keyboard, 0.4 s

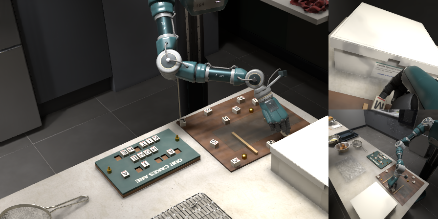R 363 1207 1570, 29 95 9, 32 -1 -95, 12, tips 15 27 124, 15 64 125, 7 44 71, -10 40 62, -21 39 56. Base. Camera 1268, -4 57 82, 100 7 0

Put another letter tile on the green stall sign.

> a43 r27 s5 q20 x12 middle 0 0 -3 ring 0 0 -3 little 0 0 -2
